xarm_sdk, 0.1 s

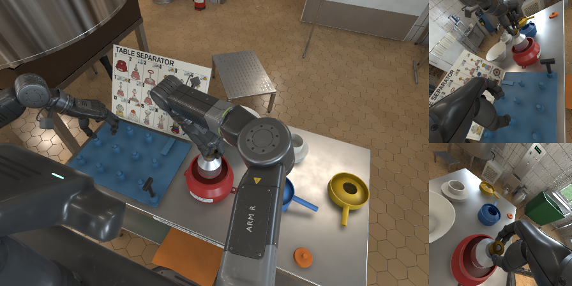R 470 -3 191, 0 0 -100, -8 -100 0, 27, tips 15 25 124, 24 67 125, 6 67 125, -10 43 56, -22 42 51. L 398 332 195, 1 0 -100, -71 70 0, 42, tips 15 -18 125, 23 -75 126, 6 -75 125, -10 -40 66, -22 -39 59. Base. Camera 62 -188 810, 56 23 -79, 39 -92 1
right.set_servo_cartesian([469.7, -3.0, 190.9, -179.9, 0.0, -4.3])
right.set_gripper_position(237)
right.move_thumb(15.0, 25.4, 124.3)
right.move_index(23.9, 67.3, 125.4)
right.move_middle(5.8, 67.1, 124.5)
right.move_ring(-10.1, 43.1, 55.9)
right.move_little(-21.8, 41.6, 51.1)
left.set_servo_cartesian([398.4, 332.3, 194.5, -179.8, 0.3, -134.8])
left.set_gripper_position(375)
left.move_thumb(14.7, -17.9, 124.7)
left.move_index(23.5, -75.2, 125.6)
left.move_middle(6.1, -75.2, 125.2)
left.move_ring(-10.1, -40.4, 65.7)
left.move_little(-21.6, -39.4, 59.2)
base.move(0.0, 0.0, 0.0)

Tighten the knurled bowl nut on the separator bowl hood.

right.set_servo_cartesian([468.6, -3.1, 190.7, -180.0, 0.1, -16.6])
right.set_gripper_position(105)
right.move_thumb(17.0, 34.4, 122.3)
right.move_index(22.5, 60.5, 123.9)
right.move_middle(5.8, 62.9, 123.5)
right.move_ring(-10.2, 42.8, 55.8)
right.move_little(-21.1, 40.8, 51.8)
left.set_servo_cartesian([398.0, 332.6, 194.0, -179.8, 0.4, -134.8])
left.move_thumb(14.8, -17.9, 123.9)
left.move_index(23.5, -74.9, 125.5)
left.move_middle(6.0, -75.2, 125.1)
left.move_ring(-10.2, -40.4, 65.3)
left.move_little(-20.8, -39.4, 58.7)
